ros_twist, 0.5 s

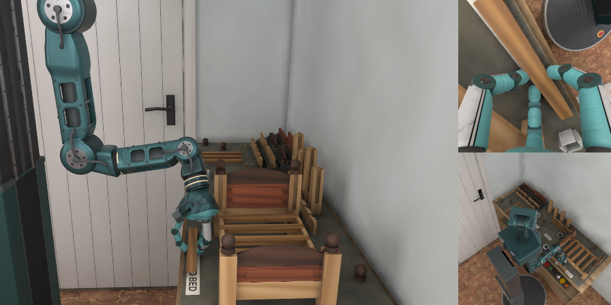R 375 -58 28, -6 0 -100, -54 84 3, 24, tips 0 -17 150, 24 14 153, -13 8 151. Base. Camera 458 -1013 580, 0 95 -30, 100 1 2

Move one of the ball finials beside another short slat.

twist: {linear: {x: 0.000, y: 0.000, z: -0.003}, angular: {x: 0.00, y: 0.00, z: 0.00}}
gripper: {position: 0.021}
thumb: {thumb_x: 0.000, thumb_y: -0.018, thumb_z: 0.005}
index: {index_x: 0.016, index_y: 0.008, index_z: 0.006}
middle: {middle_x: -0.021, middle_y: 0.012, middle_z: 0.007}
cmd_vel: {linear: {x: 0.000, y: 0.000}, angular: {z: 0.000}}
